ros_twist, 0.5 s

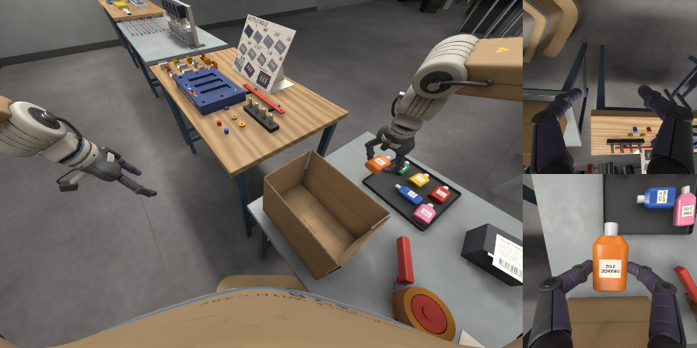R 468 -377 169, 12 -18 -98, -86 -50 -1, 40, tips 0 -28 146, 0 29 146. L 381 331 190, 24 -19 -95, 70 71 3, 80, tips 0 48 146, 0 -48 147. Base. Head 0 52. Camera 98 0 591, 61 0 -79, 0 -100 0

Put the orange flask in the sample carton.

right_twist: {linear: {x: -0.046, y: 0.137, z: 0.119}, angular: {x: 0.05, y: 0.04, z: 0.02}}
right_gripper: {position: 0.026}
right_thumb: {thumb_x: 0.000, thumb_y: 0.000, thumb_z: 0.000}
right_index: {index_x: 0.000, index_y: 0.000, index_z: 0.000}
left_twist: {linear: {x: -0.001, y: 0.003, z: -0.001}, angular: {x: 0.00, y: 0.00, z: 0.00}}
left_gripper: {position: 0.080}
left_thumb: {thumb_x: 0.000, thumb_y: 0.000, thumb_z: 0.000}
left_index: {index_x: 0.000, index_y: 0.000, index_z: 0.000}
cmd_vel: {linear: {x: 0.000, y: 0.000}, angular: {z: 0.000}}
head: {pan: 0.00, tilt: 0.00}
